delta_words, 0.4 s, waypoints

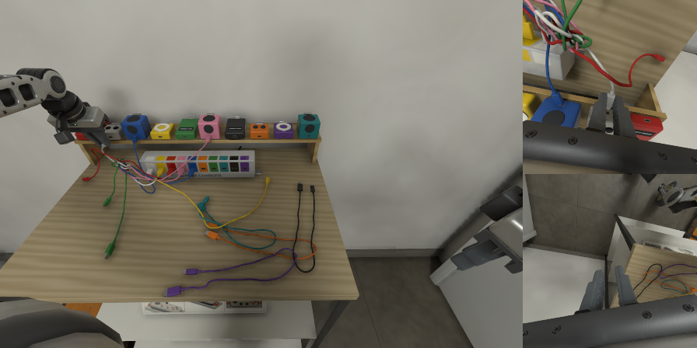R 300 310 165, -8 98 16, -90 0 -44, 19. L -460 376 556, -1 93 36, -100 -1 -2, 11. Base. Head 25 42. Camera 504, 0 67 74, 100 0 0

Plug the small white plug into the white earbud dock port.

R right 0 L left 2 away 4 tipnear 5 close 11 B500500500
